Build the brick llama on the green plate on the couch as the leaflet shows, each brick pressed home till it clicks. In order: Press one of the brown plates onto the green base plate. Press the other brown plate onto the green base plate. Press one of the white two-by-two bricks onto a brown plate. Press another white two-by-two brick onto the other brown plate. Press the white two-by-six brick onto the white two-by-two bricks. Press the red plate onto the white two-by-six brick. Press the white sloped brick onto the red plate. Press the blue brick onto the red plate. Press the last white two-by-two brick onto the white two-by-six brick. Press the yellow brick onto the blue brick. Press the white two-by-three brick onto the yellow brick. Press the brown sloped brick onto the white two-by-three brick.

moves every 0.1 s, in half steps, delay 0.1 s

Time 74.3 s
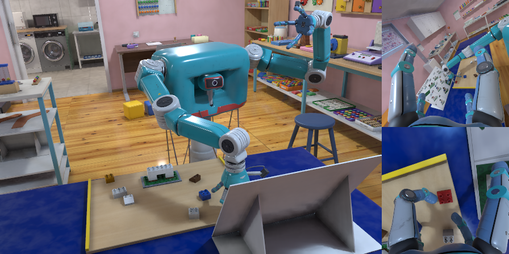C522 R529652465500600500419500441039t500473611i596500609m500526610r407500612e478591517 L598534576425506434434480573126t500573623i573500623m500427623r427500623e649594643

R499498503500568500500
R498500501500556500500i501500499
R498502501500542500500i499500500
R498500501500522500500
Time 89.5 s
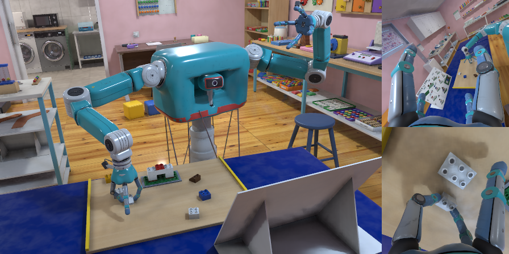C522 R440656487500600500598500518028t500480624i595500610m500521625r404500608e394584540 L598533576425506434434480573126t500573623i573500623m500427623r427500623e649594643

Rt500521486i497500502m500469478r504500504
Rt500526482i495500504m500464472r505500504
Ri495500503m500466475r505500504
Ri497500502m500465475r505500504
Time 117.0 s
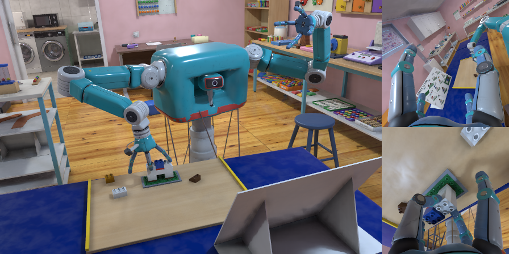C522 R457643519511599503474500597026t500482622i576500622m500521623r424500622e389566547 L598534577425506434434480573126t500573623i573500623m500427623r427500623e649594643

R498494501t500497500m500502500
R500490500t500497499m500503499
R498482501t500492500i510500494m500507500r490500494
R492476502i514500491m500506500r488500493
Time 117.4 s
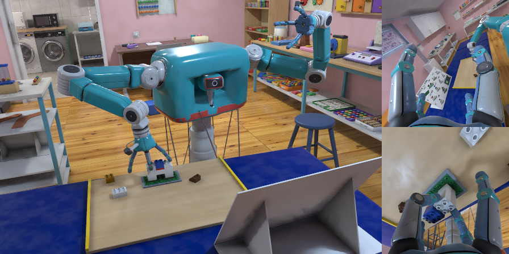C522 R457642519511599503474500597033t500478622i576500622m500524623r424500622e389563547 L598533576425506434434480573126t500573623i573500623m500427623r427500623e649594643

R486474504500494500500t500494501i515500490r487500492
R473478505497472499500i513500491r489500492
R456484505496450500500r490500493
R450492506497440502500i505500496
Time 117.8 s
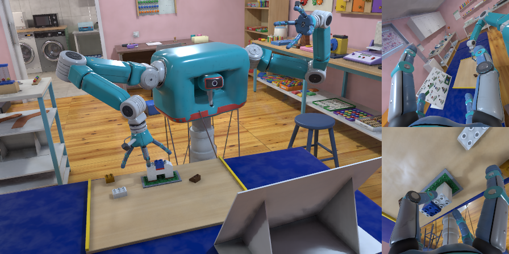C522 R452638520510599503461501592045t500471623i592500612m500529623r410500613e396541550 L598533576425506434434480573126t500573623i573500623m500427623r427500623e649594643

R447498506496438500500i502500498
R447506506496438500500i502500499r498500498
R449508507494436501500
R450510506495436503500
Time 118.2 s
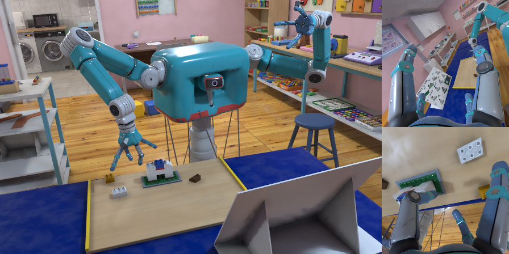C522 R439639521506600504419503559045t500471623i596500608m500530623r404500609e399533554 L598533576425506434434480573126t500573623i573500623m500427623r427500623e649594643

R450510506495436503500
R450512506494436501500
R451514508496436500500
R450516506497438502500
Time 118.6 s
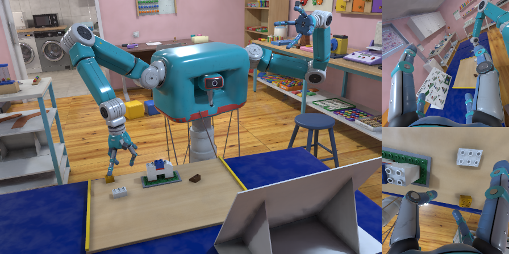C522 R429641523503600503402503521045t500471623i596500608m500530623r404500608e399531556 L598533576425506434434480573126t500573623i573500623m500427623r427500623e649594643

R450518506495438503500
R456518508495440503500
R462518506497446502500
R472516503498464501500
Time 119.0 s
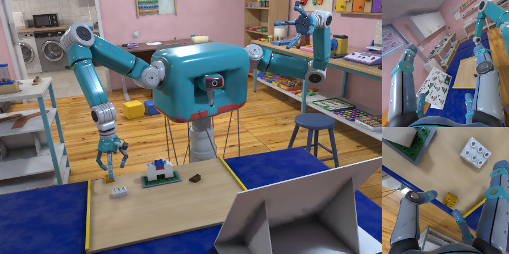C522 R419646524500600501403501475045t500471623i596500608m500530623r404500608e398531557 L598533576425506434434480573126t500573623i573500623m500427623r427500623e649594643

R482512501498482501500
R492506502
hold
hold
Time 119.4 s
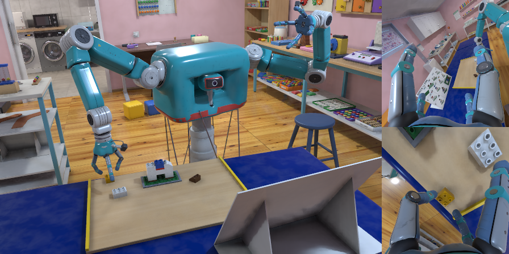C522 R416648524500600500407500463045t500471623i596500608m500530623r404500608e397532557 L598533576425506434434480573126t500573623i573500623m500427623r427500623e649594643

hold
R497508502500498500500
R495518503500496500500
R495522503499496498500
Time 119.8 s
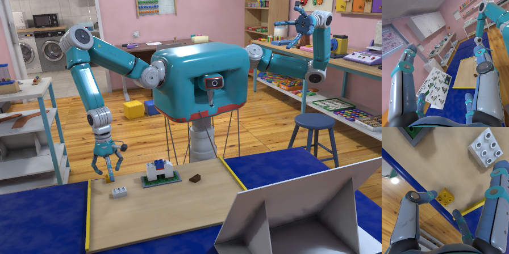C522 R416650525500600500407500462045t500471623i596500608m500530623r404500608e397534556 L598533576425506434434480573126t500573623i573500623m500427623r427500623e649594643

R497520502
R497518502
R498514501t500503500m500496500
R500508500t500511500m500488500
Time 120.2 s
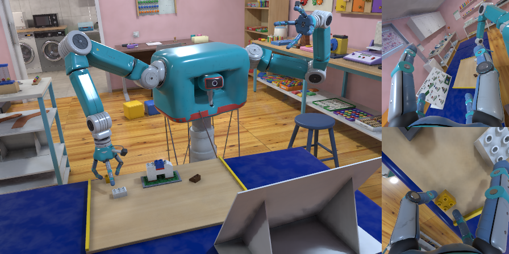C522 R415655525500600500408500461045t500471623i596500608m500530623r404500608e395538554 L598533576425506434434480573126t500573623i573500623m500427623r427500623e649594643

R500504500t500511500
Rt500512500m500488500
Rt500505499m500495498
Rt500511494i497500503m500482491r503500502
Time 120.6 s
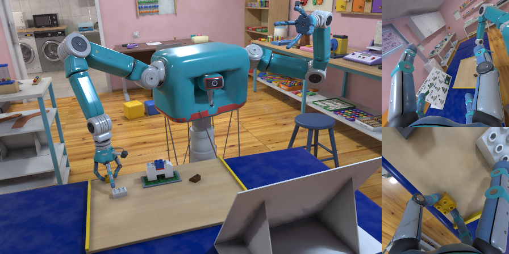C522 R415656525500600500408500461028t500480624i596500608m500521624r404500608e395539554 L598533576425506434434480573126t500573623i573500623m500427623r427500623e649594643

Rt500520487i495500504m500469479r504500504
Rt500525482i495500504m500464472r505500504
Rt500524484i495500504m500465474r505500504
Rt500525484i495500504m500464474r505500504
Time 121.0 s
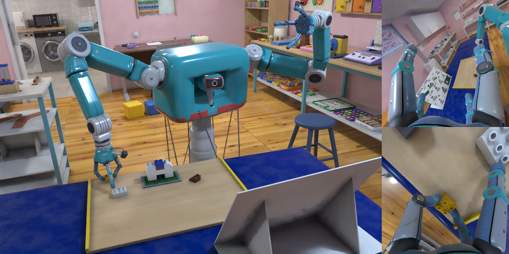C522 R415656525500600500408500461025t500481622i592500612m500520622r408500612e395539554 L598533576425506434434480573126t500573623i573500623m500427623r427500623e649594643

Ri495500504r505500504
R500496500i494500504r506500504
R503486501i494500504r506500504
R510474501500496500500r506500504
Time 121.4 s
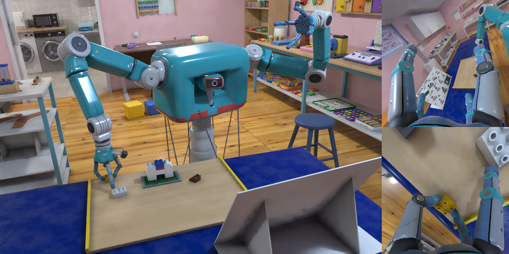C522 R415656525500600500408500461025t500481622i586500617m500520622r414500616e395538554 L598533576425506434434480573126t500573623i573500623m500427623r427500623e649594643

R525464499500480500500i496500503r506500503
R537456496500460500500
R550450494500446500500
R559450493500436500500i502500499r504500502
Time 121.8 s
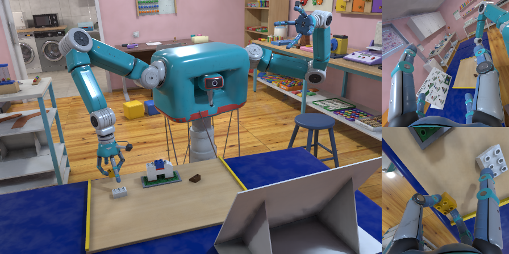C522 R422647524500600500418500443025t500481622i582500619m500520622r421500620e397533556 L598533576425506434434480573126t500573623i573500623m500427623r427500623e649594643

R561452494500432500500
R564454494500430500500
R568456492500430500500
R568460492502432499500
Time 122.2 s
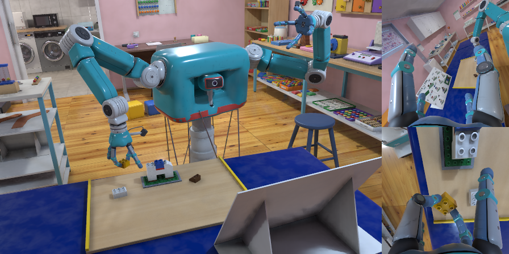C522 R436637522500600500457500410025t500481622i583500619m500520622r424500622e397534556 L598533576425506434434480573126t500573623i573500623m500427623r427500623e649594643

R570466493501432497500
R570474493499434498500
R561490494500442500500
R548508495500452500500
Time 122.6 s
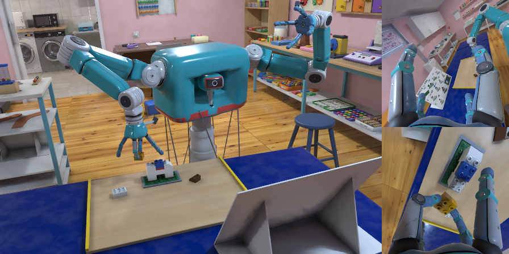C522 R451631520500600500506500400025t500481622i584500618m500520622r424500622e392549549 L598533577425506434434480573126t500573623i573500623m500427623r427500623e649594643

R529516494500470500500
R511516498500486500500
R502510503500494500500
hold
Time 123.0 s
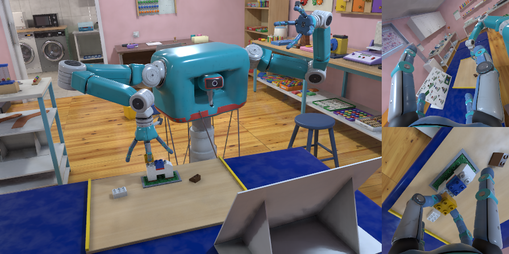C522 R456635519500600500526500403025t500481622i584500618m500520622r424500622e392561545 L598534576425506434434480573126t500573623i573500623m500427623r427500623e649594643

hold
hold
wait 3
R501502502
R504508502
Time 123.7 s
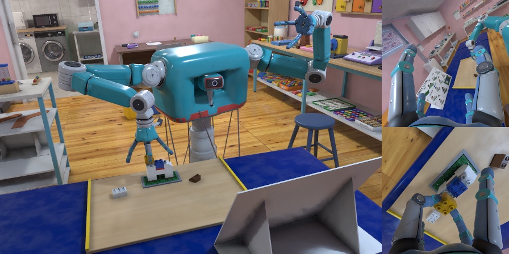C522 R457635520500600500526500403025t500481622i584500618m500520622r424500622e392561544 L598533576425506434434480573126t500573623i573500623m500427623r427500623e649594643

R503508501497500499500
R501506502
R499502503500500500500
R501500502
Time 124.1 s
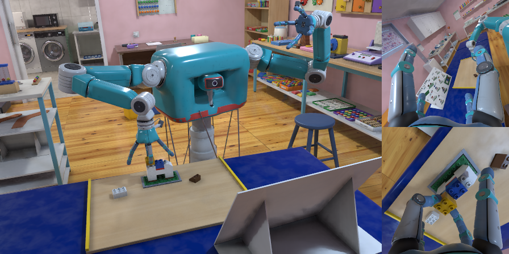C522 R457637520500600499526499403025t500481622i584500618m500520622r424500622e392563544 L598533576425506434434480573126t500573623i573500623m500427623r427500623e649594643

R500500500
R500502500
R500506500
R498508501
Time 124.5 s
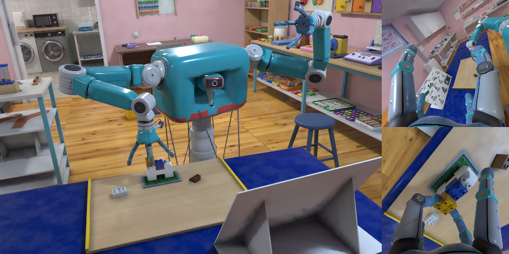C522 R457638520500600499526500403025t500481622i584500618m500520622r424500622e392564543 L598533576425506434434480573126t500573623i573500623m500427623r427500623e649594643

R498510501
R500514500
hold
hold
